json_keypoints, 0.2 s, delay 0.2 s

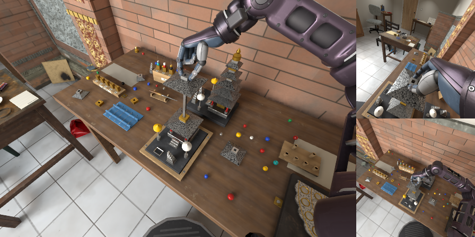R 459 -54 1084, -32 27 -91, 64 76 0, 7, tips 13 27 104, 13 54 105, 5 38 53, -9 36 48, -18 35 43. Base. Head -4 51. Camera 127 -8 1327, 62 -4 -78, -7 -100 0
{"arm": {"points": [496.6, -86.5, 1193.1, 450.0, -64.5, 1084.0, 467.3, -44.0, 1084.0], "thumb": [12.9, 26.7, 104.2], "index": [12.9, 54.4, 104.8], "middle": [5.5, 37.9, 52.9], "ring": [-8.8, 35.6, 47.5], "little": [-18.2, 35.4, 43.0]}, "base": [0.0, 0.0, 0.000], "head": [-0.073, 0.897]}

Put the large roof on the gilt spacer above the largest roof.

{"arm": {"points": [494.4, -85.6, 1161.1, 451.4, -62.3, 1051.0, 464.4, -47.1, 1051.0], "thumb": [14.0, 38.8, 100.3], "index": [14.8, 43.8, 101.9], "middle": [5.5, 37.7, 53.6], "ring": [-9.0, 35.8, 47.4], "little": [-17.9, 35.4, 42.9]}, "head": [-0.076, 0.896]}
